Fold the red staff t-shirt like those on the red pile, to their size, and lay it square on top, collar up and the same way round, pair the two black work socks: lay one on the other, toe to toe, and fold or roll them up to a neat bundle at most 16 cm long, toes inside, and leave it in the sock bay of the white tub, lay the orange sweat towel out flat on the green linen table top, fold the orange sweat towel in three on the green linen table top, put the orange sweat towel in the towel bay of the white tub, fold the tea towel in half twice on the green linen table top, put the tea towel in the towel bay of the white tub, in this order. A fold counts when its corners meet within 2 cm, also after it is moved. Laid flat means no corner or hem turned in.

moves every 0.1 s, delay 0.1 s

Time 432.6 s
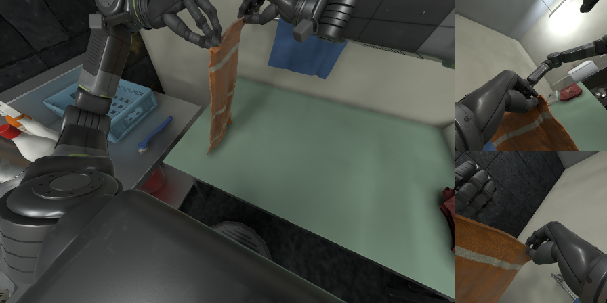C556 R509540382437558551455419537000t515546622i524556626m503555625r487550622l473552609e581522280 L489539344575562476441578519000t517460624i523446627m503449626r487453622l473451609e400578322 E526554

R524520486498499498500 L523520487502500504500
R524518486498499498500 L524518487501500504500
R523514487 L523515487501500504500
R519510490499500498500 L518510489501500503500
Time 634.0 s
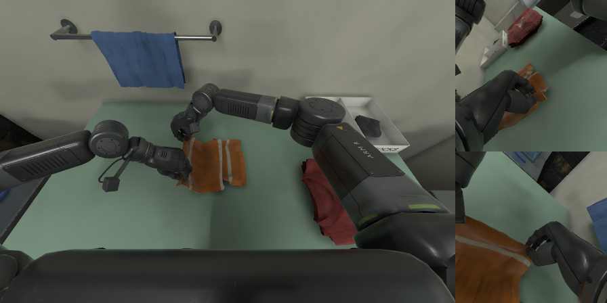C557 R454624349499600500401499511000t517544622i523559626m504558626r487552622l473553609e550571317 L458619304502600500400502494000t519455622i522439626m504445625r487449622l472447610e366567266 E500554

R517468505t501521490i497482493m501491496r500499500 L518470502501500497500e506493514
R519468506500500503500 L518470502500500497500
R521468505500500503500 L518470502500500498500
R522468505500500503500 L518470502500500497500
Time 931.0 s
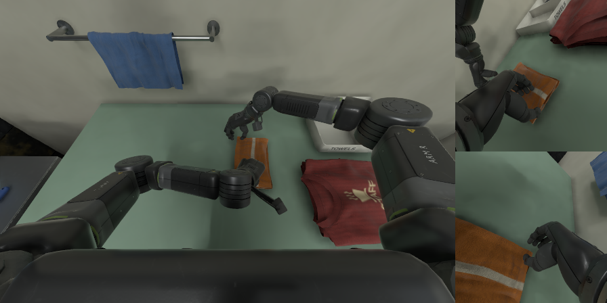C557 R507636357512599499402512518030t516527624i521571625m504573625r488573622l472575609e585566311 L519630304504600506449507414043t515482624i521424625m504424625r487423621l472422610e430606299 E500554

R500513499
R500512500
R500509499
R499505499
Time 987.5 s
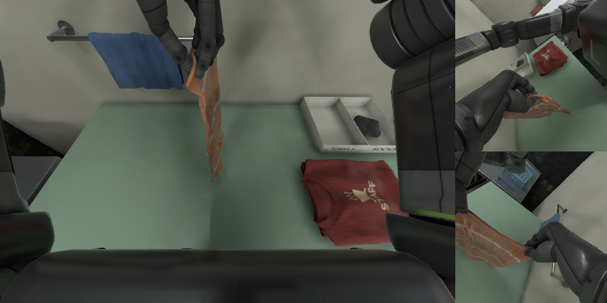C557 R484531355500600500400500504000t517541626i523552626m503549625r488547622l472549609e559518311 L484532306500600500400500491000t515455622i522444625m504444625r487448622l472447610e399531304 E500554

hold
hold
hold
hold
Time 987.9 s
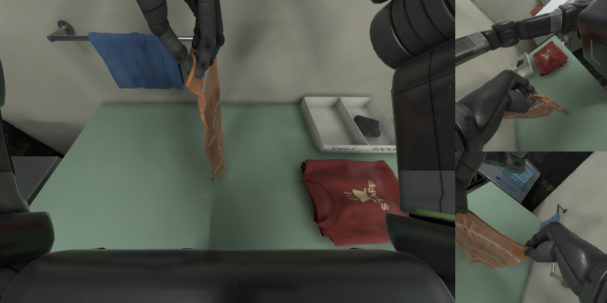C557 R484531355500600500400500504000t517541626i523552626m503549625r488547622l472549609e559518311 L484531306500600500400500491000t515455622i522444625m504444625r487448622l472447610e399531304 E500554

hold
hold
hold
hold
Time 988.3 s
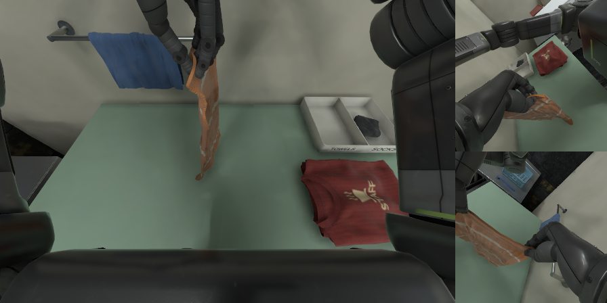C557 R484531355500600500400500504000t517541626i523552626m503549625r488547622l472549609e559518311 L484531306500600500400500491000t515455622i522444625m504444625r487448622l472447610e399531304 E500554

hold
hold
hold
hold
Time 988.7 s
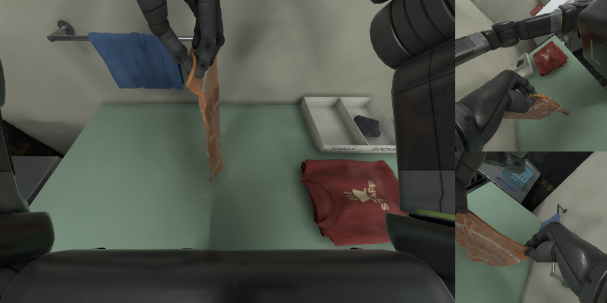C557 R484531355500600500400500504000t517541626i523552626m503549625r488547622l472549609e559518311 L484532306500600500400500491000t515455622i522444625m504444625r487448622l472447610e399531304 E500554

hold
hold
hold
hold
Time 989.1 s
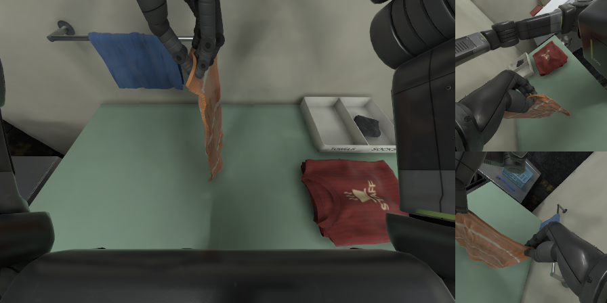C557 R484531355500600500400500504000t517541626i523552626m503549625r488547622l472549609e559518311 L484532306500600500400500491000t515455622i522444625m504444625r487448622l472447610e399531304 E500554

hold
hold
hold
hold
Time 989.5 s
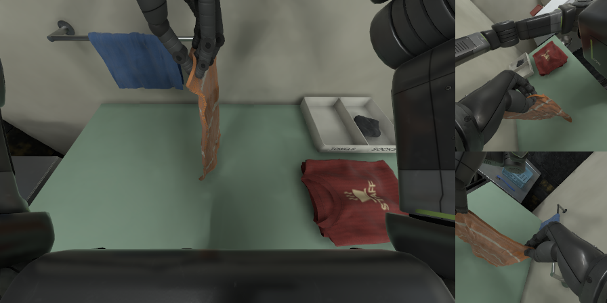C557 R484531355500600500400500504000t517541626i523552626m503549625r488547622l472549609e559518311 L484532306500600500400500491000t515455622i522444625m504444625r487448622l472447610e399531304 E500554

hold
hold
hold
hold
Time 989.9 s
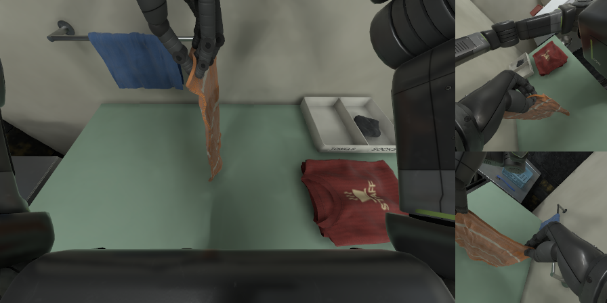C557 R484531355500600500400500504000t517541626i523552626m503549625r488547622l472549609e559518311 L484532306500600500400500491000t515455622i522444625m504444625r487448622l472447610e399531304 E500554

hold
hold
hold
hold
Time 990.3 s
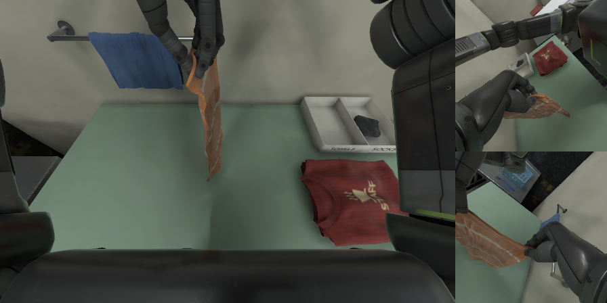C557 R484531355500600500400500504000t517541626i523552626m503549625r488547622l472549609e559518311 L484532306500600500400500491000t515455622i522444625m504444625r487448622l472447610e399531304 E500554

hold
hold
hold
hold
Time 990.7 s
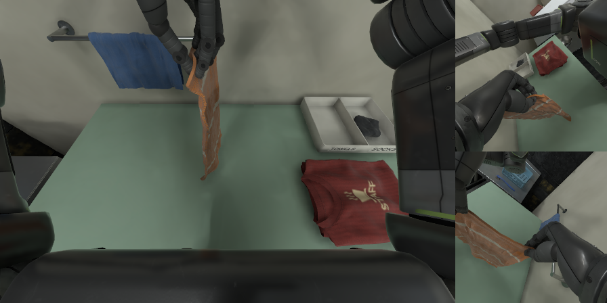C557 R484531355500600500400500504000t517541626i523552626m503549625r488547622l472549609e559518311 L484532306500600500400500491000t515455622i522444625m504444625r487448622l472447610e399531304 E500554

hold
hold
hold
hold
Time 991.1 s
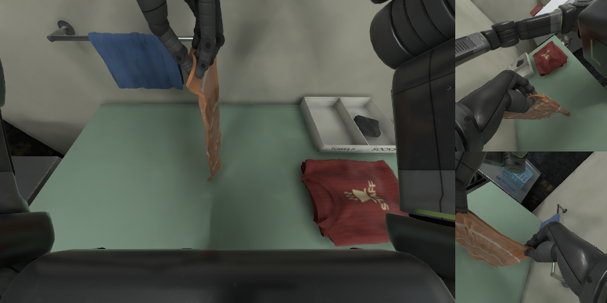C557 R484531355500600500400500504000t517541626i523552626m503549625r488547622l472549609e559518311 L484532306500600500400500491000t515455622i522444625m504444625r487448622l472447610e399531304 E500554

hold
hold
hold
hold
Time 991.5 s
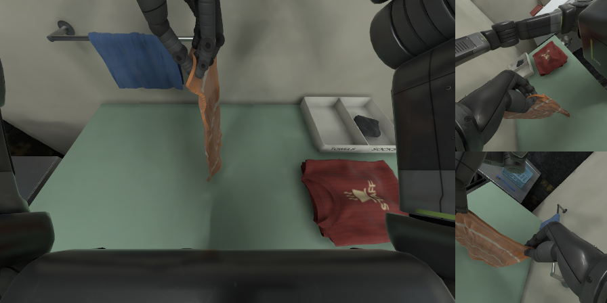C557 R484531355500600500400500504000t517541626i523552626m503549625r488547622l472549609e559518311 L484532306500600500400500491000t515455622i522444625m504444625r487448622l472447610e399531304 E500554

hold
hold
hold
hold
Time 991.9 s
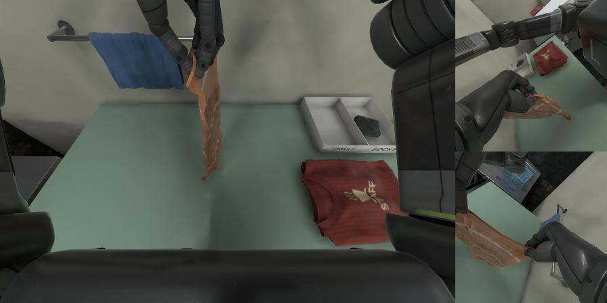C557 R484531355500600500400500504000t517541626i523552626m503549625r488547622l472549609e559518311 L484532306500600500400500491000t515455622i522444625m504444625r487448622l472447610e399531304 E500554

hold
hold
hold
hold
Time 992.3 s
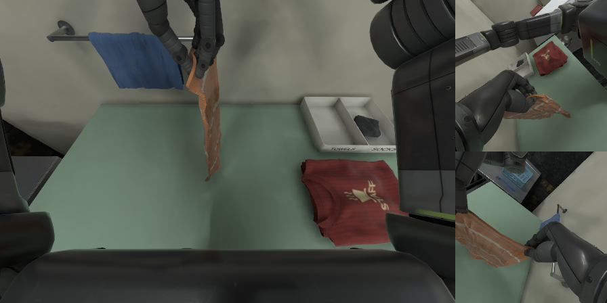C557 R484531355500600500400500504000t517541626i523552626m503549625r488547622l472549609e559518311 L484532306500600500400500491000t515455622i522444625m504444625r487448622l472447610e399531304 E500554

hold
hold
R503501499 L503501498
R505503499 L505503498
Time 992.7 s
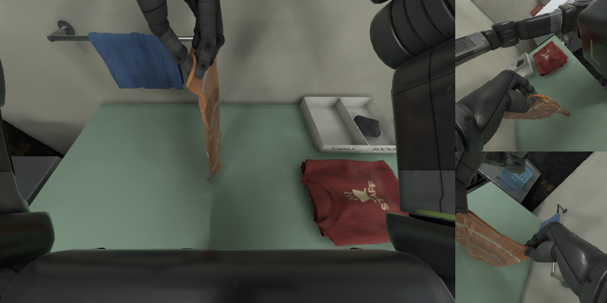C557 R484531355500600500400500504000t517541626i523552626m503549625r488547622l472549609e559518311 L484532306500600500400500491000t515455622i522444625m504444625r487448622l472447610e399531304 E500554

R510505499 L510506498
R515507499e516503499 L514507499
R519507499 L519507499
R522505499 L522505498
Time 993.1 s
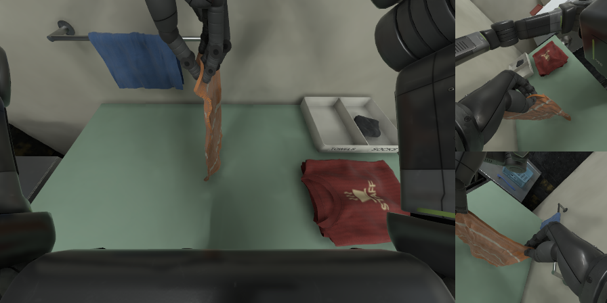C557 R487533355500600501400500504000t517541626i523552626m503549625r488547622l472549609e563520311 L487534306500600500400500491000t515455622i522444625m504444625r487448622l472447610e401531305 E500554

R524503499 L524504498
R524503499 L524503498
R524504499 L523503498
R523504499 L523503498
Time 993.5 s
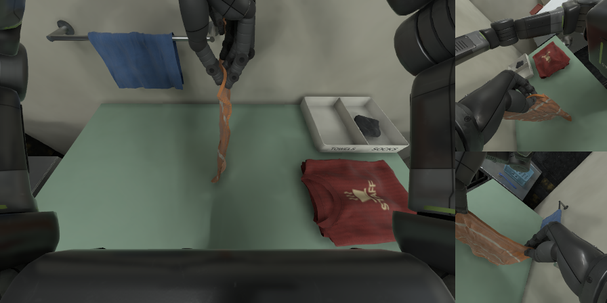C557 R495535355500600501400500504000t517541626i523552626m503549625r488547622l472549609e570521310 L495536306500600500400500491000t515455622i522444625m504444625r487448622l472447610e407530308 E500554

R523504499 L523504499
R523504498 L523505498
R522505499e518504495 L522505498
R521506499 L521506498
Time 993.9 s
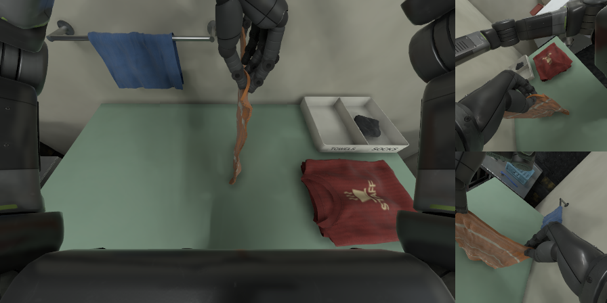C557 R504537355500600501400500504000t517541626i523552626m503549625r488547622l472549609e578524309 L504538306500600500400500491000t515455622i522444625m504444625r487448622l472447610e414529310 E500554

R520508499 L520508499
R519510499 L519511498
R518512499 L518512499
R517514499 L517514499
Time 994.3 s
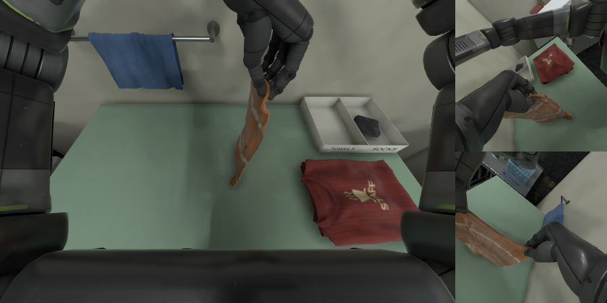C557 R512541355500600501400500504000t517541626i523552626m503549625r488547622l472549609e584527307 L512541306500600500400500491000t515455622i522444625m504444625r487448622l472447610e420530312 E500554

R516515499 L516515499
R516515499 L516516498e508504503
R516515499 L515516498
R515515499e514508494 L515515498
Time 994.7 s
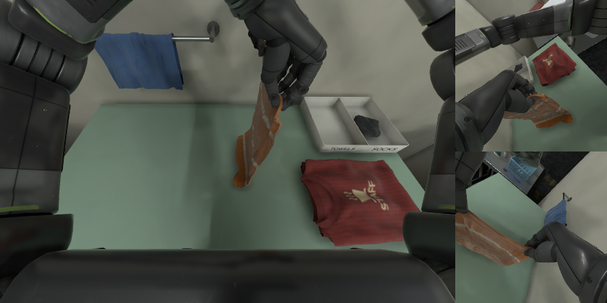C557 R519547355500600501400500504000t517541626i523552626m503549625r488547622l472549609e590531305 L518547306500600500400500491000t515455622i522444625m504444625r487448622l472447610e424531314 E500554

R515515499 L515515498
R515515499 L514516498
R513515499 L513515498
R512513499 L512513499
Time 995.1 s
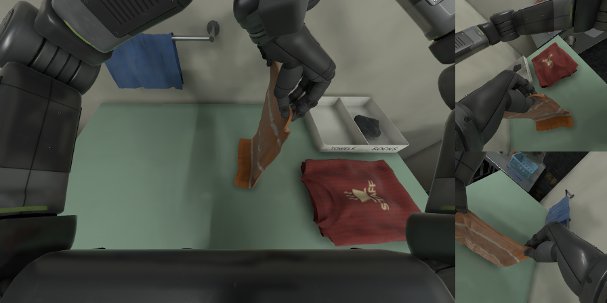C557 R524552355500600501400500504000t517541626i523552626m503549625r488547622l472549609e596534303 L524552306500600500400500491000t515455622i522444625m504444625r487448622l472447610e428533315 E500554

R508510499 L509510499
R505506499 L505506499
R501502499 L501502499
hold
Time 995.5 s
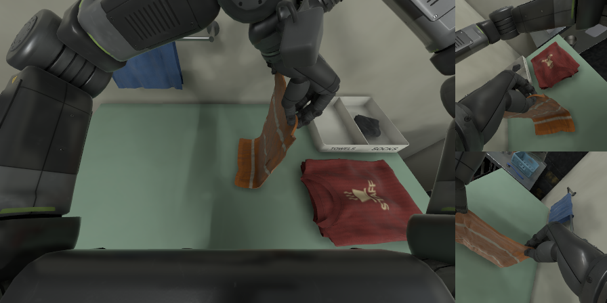C557 R529558355500600500400499504000t517541626i523552626m503549625r488547622l472549609e599537302 L528558306500600500400500491000t515455622i522444625m504444625r487448622l472447610e431535316 E500554

hold
hold
L499499498
hold
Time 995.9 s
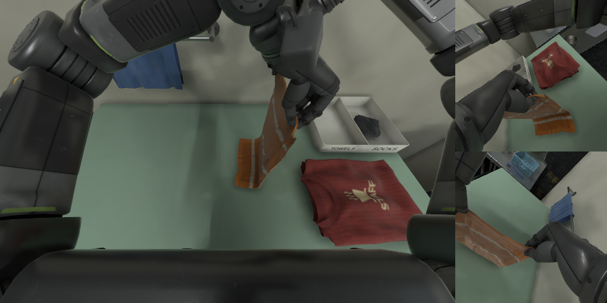C557 R529558355500600501400500504000t517541626i523552626m503549625r488547622l472549609e599537302 L529558306500600500400500491000t515455622i522444625m504444625r487448622l472447610e431535316 E500554

hold
hold
hold
hold
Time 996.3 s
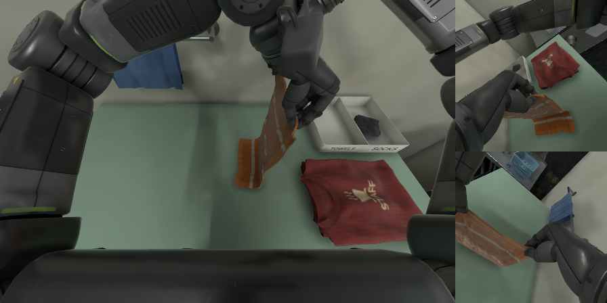C557 R529558355500600500400500504000t517541626i523552626m503549625r488547622l472549609e599537302 L529558306500600500400500491000t515455622i522444625m504444625r487448622l472447610e431535316 E500554

hold
hold
hold
hold
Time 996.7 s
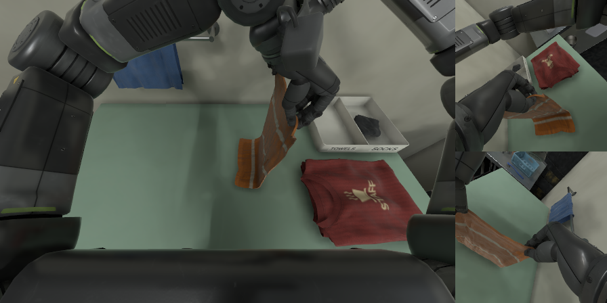C557 R529558355500600500400500504000t517541626i523552626m503549625r488547622l472549609e599537302 L529558306500600500400500491000t515455622i522444625m504444625r487448622l472447610e431535316 E500554

hold
hold
hold
hold
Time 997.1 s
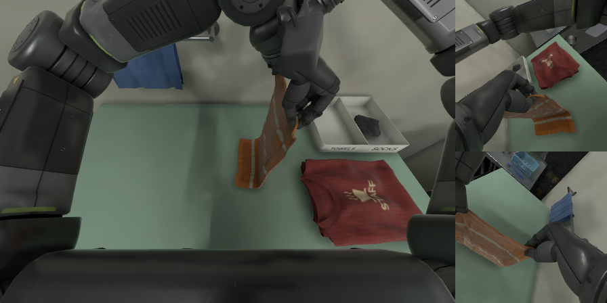C557 R529558355500600500400500504000t517541626i523552626m503549625r488547622l472549609e599537302 L529558306500600500400500491000t515455622i522444625m504444625r487448622l472447610e431535316 E500554

hold
hold
hold
hold
hold
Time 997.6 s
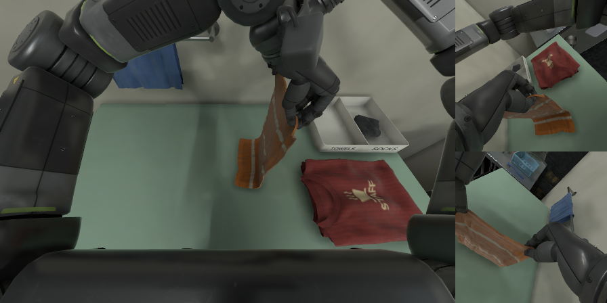C557 R529558355500600500400500504000t517541626i523552626m503549625r488547622l472549609e599537302 L529558306500600500400500491000t515455622i522444625m504444625r487448622l472447610e431535316 E500554

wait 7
R501499499 L501499499
R503499499 L503499499
R508499500 L508499499
R512499500 L512499499
R515499501 L514500500
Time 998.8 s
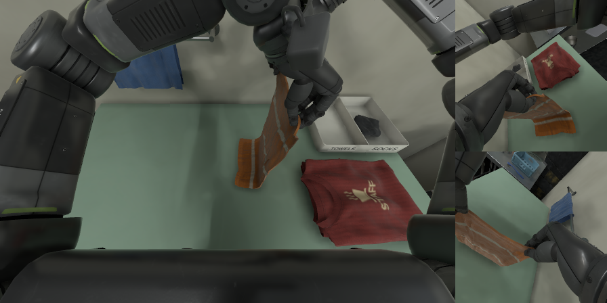C557 R531558355500600501400500504000t517541626i523552626m503549625r488547622l472549609e600538301 L530558306500600500400500491000t515455622i522444625m504444625r487448622l472447610e433535316 E500554

R515499501 L515500500
R515500500 L514500500
R514501500 L514501500
R513503500e507501494 L514504500
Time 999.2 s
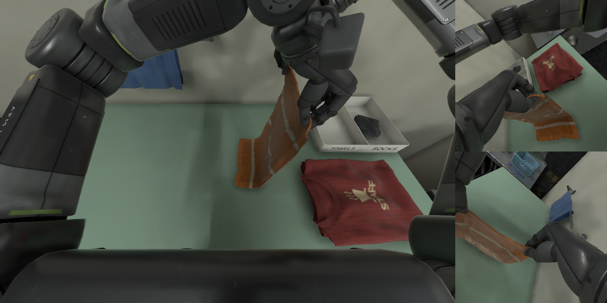C557 R537558355500600500400500504000t517541626i523552626m503549625r488547622l472549609e602539300 L536558306500600500400500491000t515455622i522444625m504444625r487448622l472447610e438534316 E500554

R512506500 L513507499
R512509500 L512509499
R512512500 L512511499
R512512500 L512512500
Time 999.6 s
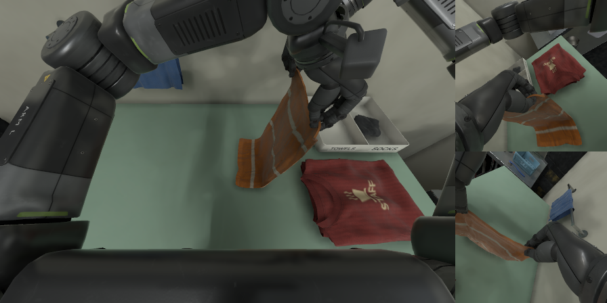C557 R542560355500600501400499504000t517541626i523552626m503549625r488547622l472549609e605540297 L541560307500600500400500491000t515455622i522444625m504444625r487448622l472447610e443535316 E500554

R511511500 L511512499
R510510499 L510511499e509499499
R508509499 L508509499e506494498
R505506499e503503498 L505506499e504492498
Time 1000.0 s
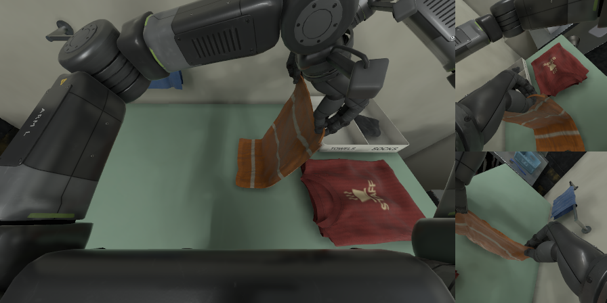C557 R547566356500600500400500504000t517541626i523552626m503549625r488547622l472549609e607542296 L546566307500600500400500491000t515455622i522444625m504444625r487448622l472447610e447537316 E500554

R503504499e502502498 L503504499e502493498
R501500500e502498497
hold
hold
